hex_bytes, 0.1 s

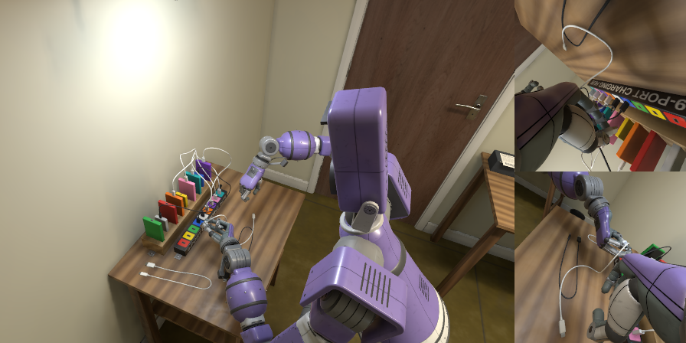R 49 924 883, -1 100 1, -62 1 -78, 16, tips 17 25 107, 17 69 108, 7 44 74, -10 40 66. L -109 929 740, -84 -3 54, -47 -44 -76, 2, tips 15 -38 124, 23 -55 125, 4 -54 126, -10 -43 56. Base. Camera 1049, 5 66 75, 100 -8 0

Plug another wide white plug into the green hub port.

8007B180C7EA801834D528008008008008008008008008008008008007F87E38627EB8CB6E1FFF7F980C8007FF8137F4800800800800800800800800800
